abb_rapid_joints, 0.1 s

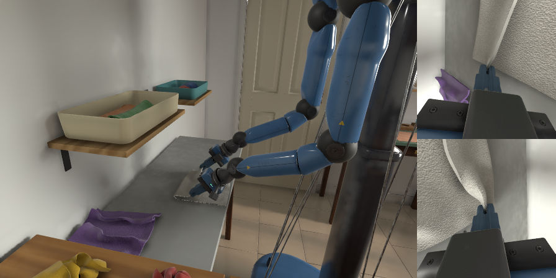R joints -13 -6 75 -6 -20 -76, 523 -119 48, 75 14 -65, 66 0 75, 4. L joints -18 -8 76 -17 -20 -62, 506 102 47, 75 -14 -65, -65 0 -76, 2. Torso joints 842. Base. Camera 280 887 577, 20 -92 -35, -97 -22 2
T_ROB_R: MoveAbsJ [-13.3,-5.8,74.8,-5.8,-19.7,-75.6], vmax, fine, tool0;
T_ROB_R: g_MoveTo 3.8;
T_ROB_L: MoveAbsJ [-17.9,-7.6,76.3,-16.9,-20.1,-62.2], vmax, fine, tool0;
T_ROB_L: g_MoveTo 2.2;
Set_torso [841.8];
Set_base [0.0,0.0,0.0];

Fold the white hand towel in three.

T_ROB_R: MoveAbsJ [-13.8,-6.2,72.8,-9.3,-16.6,-72.2], vmax, fine, tool0;
T_ROB_R: g_MoveTo 0.0;
T_ROB_L: MoveAbsJ [-18.6,-8.1,74.3,-22.3,-17.4,-56.5], vmax, fine, tool0;
T_ROB_L: g_MoveTo 0.0;
Set_base [0.0,0.1,0.0];
